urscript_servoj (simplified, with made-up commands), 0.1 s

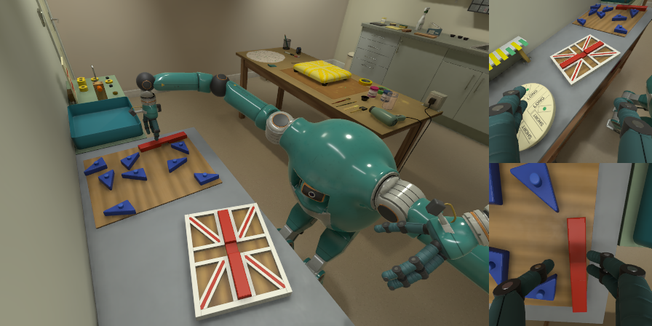R joints 102 107 -71 65 -75 92 -104, 467 -642 83, 5 1 -100, -1 -100 -1, 48, tips 0 -33 146, 12 32 147, -12 32 147. L joints 10 82 86 131 -52 94 -98, 312 308 251, 51 -53 -68, -82 -54 -20, 126, tips 0 75 145, 12 -74 147, -12 -74 147. Torso joints 327. Base. Camera 746 347 709, -50 -60 -63, -80 60 5
right: servoj([1.7853, 1.8708, -1.2382, 1.1411, -1.3086, 1.6114, -1.8217])
right: rq_move(157)
right: set_thumb([0.000, -0.033, 0.146])
right: set_index([0.012, 0.032, 0.147])
right: set_middle([-0.012, 0.032, 0.147])
left: servoj([0.1797, 1.4254, 1.4928, 2.2808, -0.9131, 1.6428, -1.7078])
left: rq_move(0)
left: set_thumb([0.000, 0.075, 0.145])
left: set_index([0.012, -0.074, 0.147])
left: set_middle([-0.012, -0.074, 0.147])
set_torso([0.327])
set_base([0.000, 0.000, 0.0000])

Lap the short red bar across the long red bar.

right: servoj([1.7571, 1.8224, -1.2514, 1.0520, -1.3225, 1.6183, -1.8713])
right: rq_move(158)
right: set_index([0.012, 0.033, 0.147])
left: servoj([0.1799, 1.4243, 1.4939, 2.2809, -0.9122, 1.6442, -1.7080])
